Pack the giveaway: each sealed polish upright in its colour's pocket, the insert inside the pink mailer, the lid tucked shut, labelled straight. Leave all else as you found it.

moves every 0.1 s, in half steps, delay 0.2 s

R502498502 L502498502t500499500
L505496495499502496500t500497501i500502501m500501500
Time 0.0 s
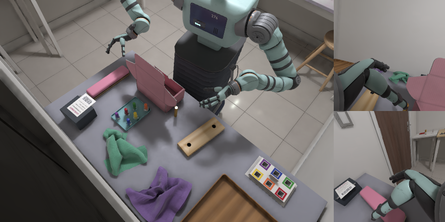C559 R438710456474554420411518541081t513490603i518589604m503590605e439634522 L543698382412544517529523593081t513510603i518411604m503411605e653712418

L512496482498504489500t500484504i500511503m500507501
L517494473497506485500t500496501i500504501m500505500
L517494473495506483500t500492501i500502500m500501500
L517494473495506483500t500486500i500506501m500503500
L517494473495506483500t500501500i500501500m500500499
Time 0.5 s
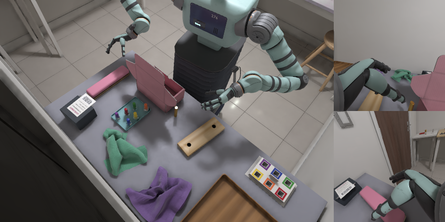C559 R438710456474554420411518541081t513490603i518589604m503590605e439634522 L546698377418553519535521591073t513501606i518417606m503415606e658701410

L517494475497506483500t500497500i500505501m500504500
L517494475497506483500t500506499i500498499m500502500
L517494473495506483500t500503498i500500499m500505500
L517494473495506485500t500503499i500500499m500505500
L517494475495506485500t500499499i500502499m500505500
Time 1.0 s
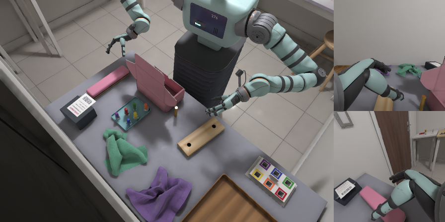C559 R438710456474554420411518541081t513490603i518589604m503590605e439634522 L550697370427565522543518588065t513497606i518421606m503418605e662686403

L517494475495506483500t500497500i500504500m500505500
L517494473497506483500t500497500i500504500m500505500
L515494472497506483500t500496500i500505500m500505500
L515494474495506483500i500504500m500505500
L517494475495506483500t500496500i500504500m500505500
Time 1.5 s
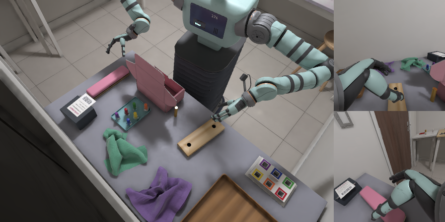C559 R438710456474554420411518541081t513490603i518589604m503590605e439634522 L555697362440576523551514585058t513497605i518425606m504426605e663669398

L517494475497506483500t500496500i500505500m500505500
L517494475497506485500t500496500m500505500
L515494474495506485500t500496500i500505500m500505500
L515494474495506483500t500496500i500505500m500504500
L517494475495506483500t500496500i500505500m500505500
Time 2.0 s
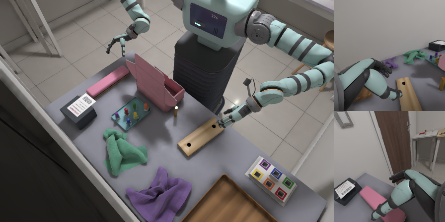C559 R438710456474554420411518541081t513490603i518589604m503590605e439634523 L560697355454585524558509581046t513491605i518432605m504434605e661659395

L517496475495506483500t500495500i500505500m500504500
L515496474495506483500t500496500i500505500m500505500
L515494474497506483500t500496500i500505500
L512494482498506487500t500495500
Lt500495500
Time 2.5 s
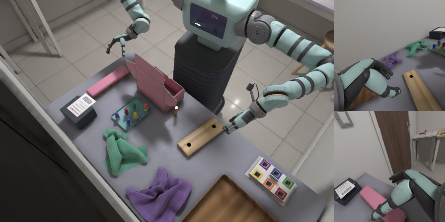C559 R438710456474554420411518541081t513490603i518589604m503590605e439634523 L565696346471593523564501577031t513484605i518440606m504442605e657657391

Lt500493499i500505499m500503499
Lt501486496i500510497m500505498
Lt500499500i500499500m500499500
L502498502i500496501
Lm500497501 B500501500
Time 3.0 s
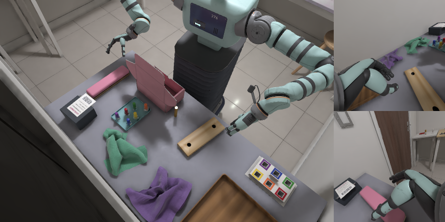C559 R438710456474554420411518541081t513490603i518589604m503590605e439634523 L566696345474594523565500576014t513473603i518448604m504445604e656658390

B498508497
B494519493
Lt500501500 B490532489
B487542486
R513490496 B485551484
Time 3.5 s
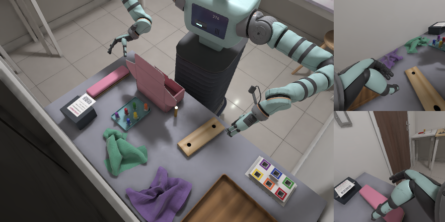C559 R441711457473554420411519542081t513490603i518589604m503590605e443634523 L567696344475594523566499575023t513478605i518443605m504442605e659658388

B484556482
B484559480
B484558480
B484554482
B486548484
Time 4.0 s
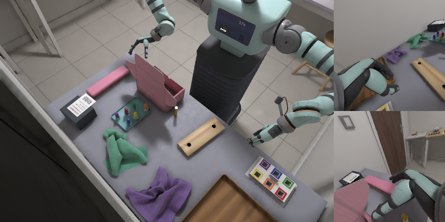C559 R472710454467554423415518549081t513490603i518589604m503590605e479634520 L590696332476594525571500570024t513479604i518443605m504442605e684658369

B489539487
B492527491
B496514495
hold
hold
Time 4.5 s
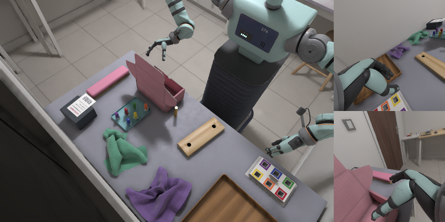C559 R489709451463554424417517553081t513490603i518589604m503590605e497634518 L602696324477594526574500567024t513479604i518443605m504442605e696658358

hold
hold
hold
hold
hold
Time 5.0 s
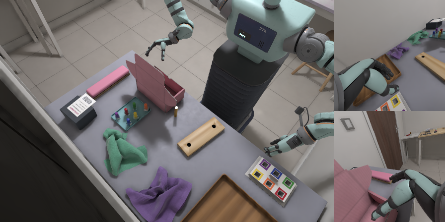C559 R488710452464554424417518553081t513490603i518589604m503590605e498634517 L600696325477594526574500567024t513479604i518443605m504442605e696658357

hold
hold
hold
L514516492503498505500
L524536480507496507500
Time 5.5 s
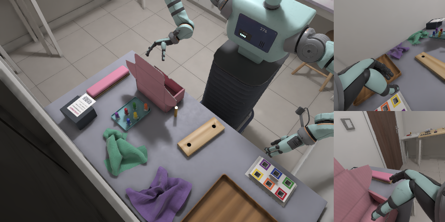C559 R488710452463554424417518553081t513490603i518589604m503590605e498634517 L600696325477594526574500567024t513479604i518443605m504442605e696658357

L532550471510494510500
L537558468510492512500m500501500
L539564467510492512500
L539564469512492512500t500499500m499500500
L537564468512492512500m499500500
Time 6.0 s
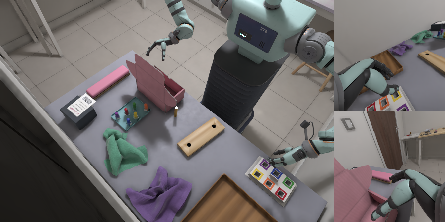C559 R489710452463554424417518553081t513490603i518589604m503590605e498634517 L609710317466588533571501571023t513479604i518443605m504443605e700668361

L537564468510492512500
L534564470510492510500
L529562475509494508500m501500500
L519554483505496505500i500501500
L510544492504498503500
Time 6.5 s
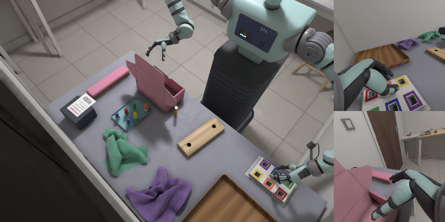C559 R489710452463554424417518553081t513490603i518589604m503590605e498634517 L618729309455580539566500575023t513478604i518443605m503443605e699685365

L504536499
L502530500500498500500
L502516500
hold
hold
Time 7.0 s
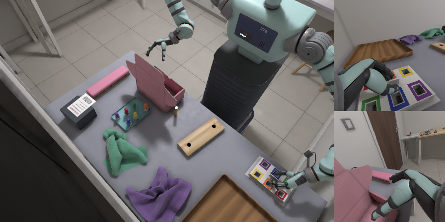C559 R489710452463554424417518553081t513490603i518589604m503590605e498634517 L619739307453579540564500576022t513478604i518444605m504443605e696692366

L500496502t500497500i500503500m500502500
Lt500495500i500505500m500505500
Li500505500
Lt500496500i500505500m500505500
Lt500496500i500505500m500505500
Lt500496500i500505500m500505500
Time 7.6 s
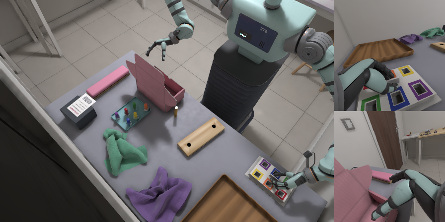C559 R489710452463554424417518553081t513490603i518589604m503590605e498634517 L619739307453579540564500577014t513474604i518448605m504447605e696692366

Lt500496500i500506500m500505500
Lt500496500i500506500m500505500
Lt500495500m500505500
Lt500498500i500503499m500500499
Lt500494498i500505498m500501499
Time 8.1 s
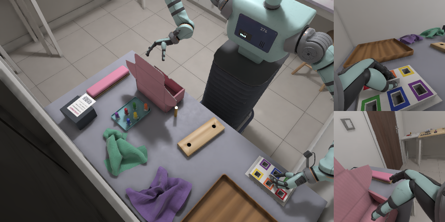C559 R489710452463554424417518553081t513490603i518589604m503590605e498634517 L619739307453579540564500576002t513469605i518455606m504454605e696692366

Lt501489496i499506497m500502498
Lt501487495i499506497m500503499
Li499505498m500502499
Lt501489495
Lt501489496
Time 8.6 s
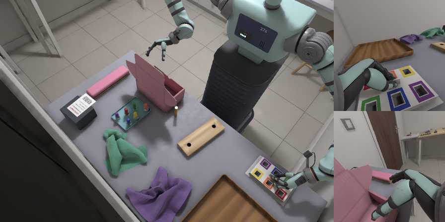C559 R489710452463554424417518553081t513490603i518589604m503590605e498634517 L619739307453579540564500577000t513469605i517458605m504455605e696692366

hold
hold
hold
L501496504
L501494504
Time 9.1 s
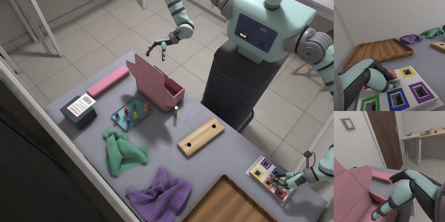C559 R489710452463554424417518553081t513490603i518589604m503590605e498634517 L619739307453579540564500577000t512469604i517458605m504455605e696692366

hold
hold
hold
L502478502t502488496i500504498
L502460502
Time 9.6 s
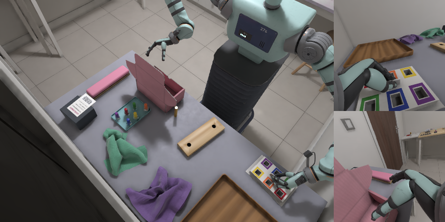C559 R489710452463554424417518553081t513490603i518589604m503590605e498634517 L619738307453579540564500576000t512469604i517458605m504455605e697692366

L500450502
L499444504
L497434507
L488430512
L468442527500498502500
